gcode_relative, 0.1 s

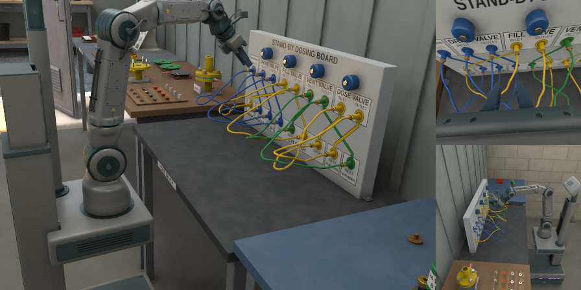R 597 105 324, 64 -3 -77, -6 -100 -1, 27. Base. Camera -189 -1175 604, 44 82 -37, 89 -46 4

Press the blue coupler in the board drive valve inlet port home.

G91 G1 X9.3 Y18.8 Z-4.9 A0.0 B0.0 C0.0 S23.8
